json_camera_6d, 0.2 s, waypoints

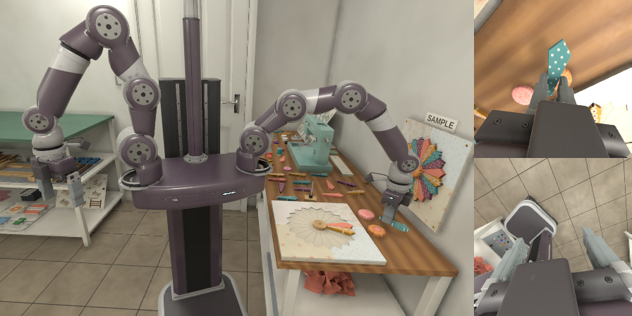R -483 111 687, -3 93 38, -96 -14 25, 94. L 530 210 865, 3 91 42, -75 30 -59, 19. Base. Camera 576, 3 -92 -38
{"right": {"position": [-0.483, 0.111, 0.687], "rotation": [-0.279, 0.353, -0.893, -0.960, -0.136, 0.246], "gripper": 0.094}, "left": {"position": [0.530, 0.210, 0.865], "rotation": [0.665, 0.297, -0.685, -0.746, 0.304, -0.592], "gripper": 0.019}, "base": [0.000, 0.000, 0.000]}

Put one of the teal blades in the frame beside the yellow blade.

{"right": {"position": [-0.483, 0.111, 0.687], "rotation": [-0.279, 0.353, -0.893, -0.960, -0.135, 0.246], "gripper": 0.094}, "left": {"position": [0.470, 0.210, 0.858], "rotation": [0.708, 0.289, -0.644, -0.706, 0.313, -0.636], "gripper": 0.013}, "base": [0.000, 0.000, 0.000]}
